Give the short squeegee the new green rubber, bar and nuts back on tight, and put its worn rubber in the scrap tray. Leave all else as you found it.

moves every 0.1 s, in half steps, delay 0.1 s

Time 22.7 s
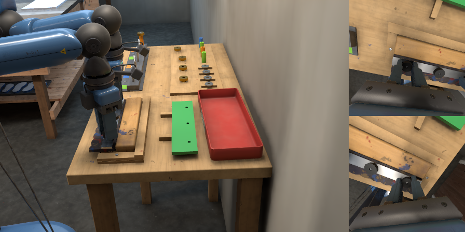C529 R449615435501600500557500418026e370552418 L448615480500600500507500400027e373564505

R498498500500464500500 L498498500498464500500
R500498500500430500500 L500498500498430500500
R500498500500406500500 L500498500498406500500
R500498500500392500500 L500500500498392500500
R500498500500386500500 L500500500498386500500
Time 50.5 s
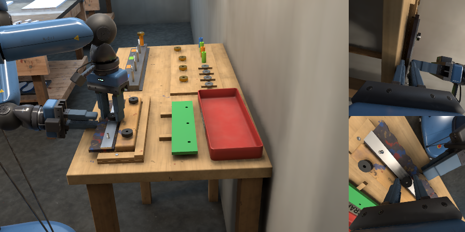C529 R448615457500600500416500553035e374547428 L436619461599510502510401500016e356564520

R500498500500614500500
R500500500500614500500
R500500500502614500500
R500500500502616500500
R498500498500616502500
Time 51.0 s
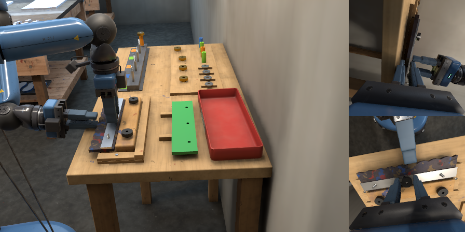C529 R448615457500600501510499600035e374548427 L436619461599510502510401500016e356564520

R498500500500614502500
R500498500500614500500
R500498500500614500500
R500500500500614500500
R500500500500614500500
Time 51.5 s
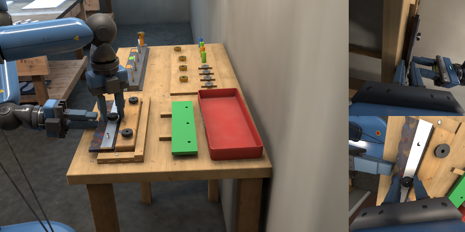C529 R448615457500600501593500536035e374548427 L436619461599510502510401500016e356564520

R500500500500616500500
R500500500500614500500
R498500500500600500500
R498498500500582500465
R500498500500548500500
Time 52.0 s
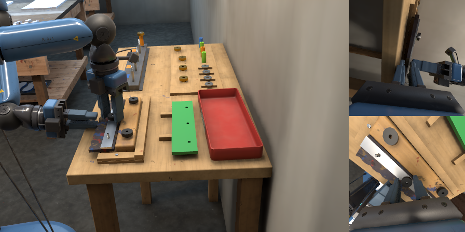C529 R448615457500600501579500439035e374548427 L436619461599510502510401500016e356564520

R500500500500516500500
hold
hold
hold
R500500500500494500500
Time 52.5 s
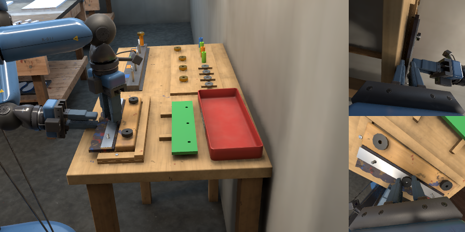C529 R448615457500600501570500428027e374548427 L436619461599510502510401500016e356564520

R500500500500464500500
R500500500500430500500
R500500500500406500500
R500500500500392500500
R500500500500386500500
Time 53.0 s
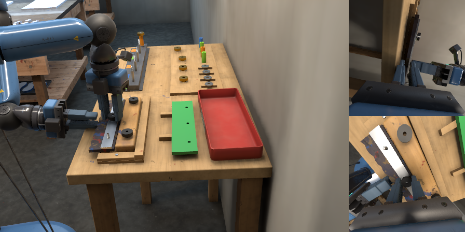C529 R448615457500600501598500479027e374548427 L436619461599510502510401500016e356564520

R498500500500386500500
R498500500500386500500
R498500500500386500500
R498500500500386498500
R498500500500384498500
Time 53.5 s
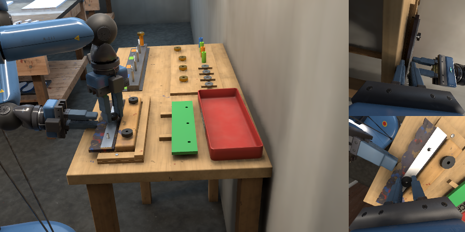C529 R448615457500600500564500577027e374547427 L436619461599510502510401500016e356564520

R498500500500384500500
R498500500500386500500
R498500500502386500500
R500500500502386500500
R500500498502386500500
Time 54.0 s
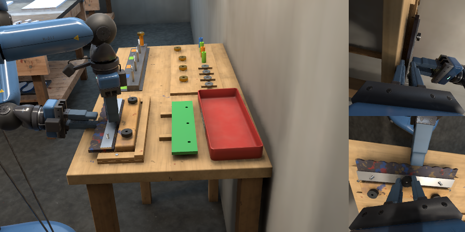C529 R448615457500600500459500591027e374548427 L436619461599510502510401500016e356564520

R500500498502386500500
R500500498502386500500
R500500500500384500500
R500500498500384500500
R502500498500386500500
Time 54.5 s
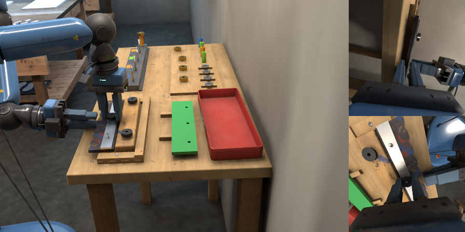C529 R448615457500600500400500505027e374548427 L436619461599510502510401500016e356564520

R502500500500386500500
R502500500500386500500
R502500500500384500500
R502500500500388500500
R502500500502400500500
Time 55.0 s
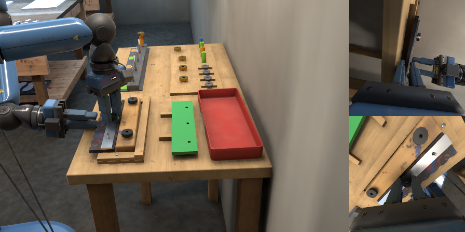C529 R448615457500600500450500413027e374548427 L436619461599510502510401500016e356564520

R502502500502416500510
R502502500500450498508
R502502502500484498500
hold
hold
